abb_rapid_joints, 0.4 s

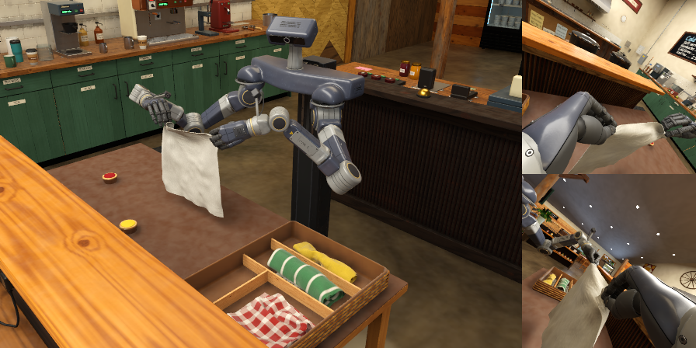R joints 45 63 -29 70 117 -94 -55, 520 -205 348, 13 72 -68, 12 67 73, 0, tips 14 48 121, 22 52 125, 3 55 125, -13 48 122, -28 50 109. L joints 49 69 -51 106 80 -60 71, 522 73 383, 4 -91 -41, -100 -5 0, 0, tips 14 -42 124, 21 -48 125, 2 -48 126, -13 -47 121, -27 -49 109. Torso joints 593. Base. Camera 1449 1241 964, -63 -64 -44, -71 70 0
T_ROB_R: MoveAbsJ [44.8,62.8,-29.2,70.2,117.4,-93.7,-55.2], vmax, fine, tool0;
T_ROB_R: g_MoveTo 0.0;
T_ROB_R: Set_thumb [14.4,47.8,121.1];
T_ROB_R: Set_index [22.0,52.3,125.0];
T_ROB_R: Set_middle [3.1,54.8,125.5];
T_ROB_R: Set_ring [-12.6,48.4,121.5];
T_ROB_R: Set_little [-27.8,50.0,109.3];
T_ROB_L: MoveAbsJ [49.1,68.7,-51.0,105.6,80.1,-60.5,70.9], vmax, fine, tool0;
T_ROB_L: g_MoveTo 0.0;
T_ROB_L: Set_thumb [13.8,-42.2,123.9];
T_ROB_L: Set_index [20.5,-48.3,124.9];
T_ROB_L: Set_middle [2.0,-47.7,125.8];
T_ROB_L: Set_ring [-12.8,-46.9,121.2];
T_ROB_L: Set_little [-27.0,-49.3,109.1];
Set_torso [593.2];
Set_base [0.0,0.0,0.0];

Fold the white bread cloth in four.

T_ROB_R: MoveAbsJ [41.0,65.9,-30.9,59.3,116.3,-93.9,-62.6], vmax, fine, tool0;
T_ROB_R: Set_thumb [18.2,65.5,112.2];
T_ROB_R: Set_index [19.5,39.4,118.9];
T_ROB_R: Set_middle [4.3,45.7,121.0];
T_ROB_R: Set_ring [-12.6,48.3,121.5];
T_ROB_R: Set_little [-27.7,50.0,109.3];
T_ROB_L: MoveAbsJ [45.9,68.1,-53.0,97.6,80.4,-57.5,64.6], vmax, fine, tool0;
T_ROB_L: g_MoveTo 0.3;
T_ROB_L: Set_thumb [18.6,-68.5,111.4];
T_ROB_L: Set_index [19.3,-31.8,116.8];
T_ROB_L: Set_middle [4.6,-38.9,121.3];
T_ROB_L: Set_ring [-12.7,-46.8,121.1];
T_ROB_L: Set_little [-27.1,-49.2,109.1];
Set_base [0.0,-0.3,0.0];
